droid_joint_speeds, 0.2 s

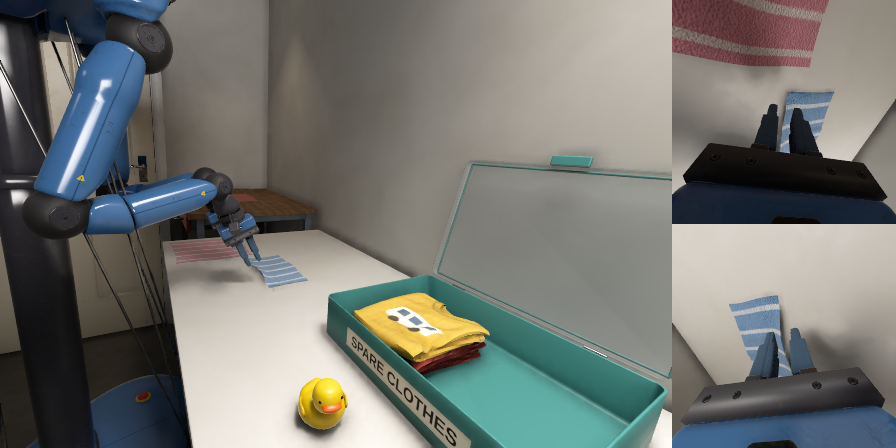R joints -8 -32 134 -8 -81 -70, 324 -211 857, 39 -8 -92, -90 18 -40, 20. L joints -48 -9 118 -14 -90 -56, 362 -20 856, 39 -8 -92, 90 -19 39, 20. Torso joints 693. Base. Camera -80 -999 1169, 66 72 -22, 75 -66 6

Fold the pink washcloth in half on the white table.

[0.01, 0.01, -0.01, 0.00, 0.00, -0.01, 0.78, 0.00, 0.00, 0.00, 0.00, 0.00, 0.00, 0.78, 0.000, 0.000, 0.000, 0.00]
